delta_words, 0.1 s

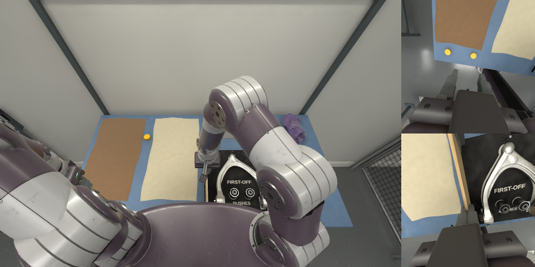R 26 750 320, 0 100 1, 100 0 0, 5. L -404 625 204, 0 100 0, 100 0 -1, 48. Base. Head 0 56. Camera 892, 0 83 56, 100 0 0

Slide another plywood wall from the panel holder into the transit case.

R down 4 tipaway 0 close 5 L right 0 B500500500
